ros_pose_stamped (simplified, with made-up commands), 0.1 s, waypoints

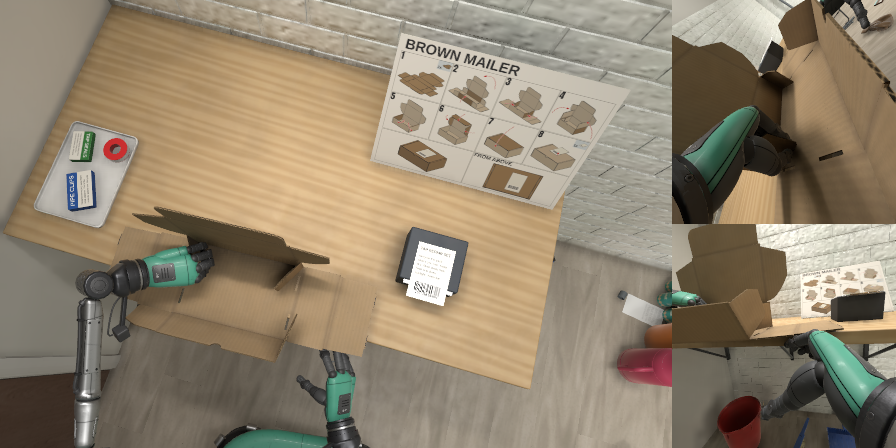R 477 -13 801, 56 65 -51, 81 -28 52, 96, tips 15 -12 123, 21 104 125, 4 106 126, -12 107 122, -27 101 104. L 633 244 868, 40 -16 -90, -14 96 -24, 0, tips 13 -38 122, 21 -53 126, 4 -50 123, -12 -57 121, -27 -63 109. Base. Camera 504 -63 1874, 25 4 -97, 15 -99 0
right_pose: {position: {x: 0.4767, y: -0.0132, z: 0.8011}, orientation: {x: -0.632, y: -0.597, z: -0.491, w: 0.053}}
right_gripper: {position: 0.0960}
right_thumb: {thumb_x: 0.0151, thumb_y: -0.0123, thumb_z: 0.1228}
right_index: {index_x: 0.0207, index_y: 0.1043, index_z: 0.1247}
right_middle: {middle_x: 0.0042, middle_y: 0.1061, middle_z: 0.1256}
right_ring: {ring_x: -0.0124, ring_y: 0.1067, ring_z: 0.1218}
right_little: {little_x: -0.0271, little_y: 0.1012, little_z: 0.1039}
left_pose: {position: {x: 0.6328, y: 0.2440, z: 0.8680}, orientation: {x: -0.095, y: 0.970, z: -0.102, w: 0.197}}
left_gripper: {position: 0.0000}
left_thumb: {thumb_x: 0.0134, thumb_y: -0.0377, thumb_z: 0.1222}
left_index: {index_x: 0.0210, index_y: -0.0532, index_z: 0.1265}
left_middle: {middle_x: 0.0040, middle_y: -0.0504, middle_z: 0.1232}
left_ring: {ring_x: -0.0122, ring_y: -0.0575, ring_z: 0.1208}
left_little: {little_x: -0.0272, little_y: -0.0630, little_z: 0.1091}
base: {forward: 0.0000, left: 0.0000, turn_left: 0.000}

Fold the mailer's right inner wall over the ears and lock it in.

right_pose: {position: {x: 0.4825, y: -0.0116, z: 0.8255}, orientation: {x: -0.645, y: -0.605, z: -0.466, w: 0.046}}
right_thumb: {thumb_x: 0.0151, thumb_y: -0.0126, thumb_z: 0.1237}
right_index: {index_x: 0.0207, index_y: 0.1052, index_z: 0.1245}
right_middle: {middle_x: 0.0042, middle_y: 0.1062, middle_z: 0.1256}
right_ring: {ring_x: -0.0124, ring_y: 0.1066, ring_z: 0.1218}
right_little: {little_x: -0.0278, little_y: 0.1036, little_z: 0.1028}
left_pose: {position: {x: 0.6315, y: 0.2430, z: 0.8525}, orientation: {x: -0.090, y: 0.972, z: -0.103, w: 0.189}}
left_thumb: {thumb_x: 0.0166, thumb_y: -0.0489, thumb_z: 0.1189}
left_index: {index_x: 0.0200, index_y: -0.0401, index_z: 0.1221}
left_middle: {middle_x: 0.0043, middle_y: -0.0485, middle_z: 0.1225}
left_ring: {ring_x: -0.0119, ring_y: -0.0566, ring_z: 0.1210}
left_little: {little_x: -0.0270, little_y: -0.0629, little_z: 0.1087}
base: {forward: 0.0000, left: -0.0001, turn_left: 0.000}
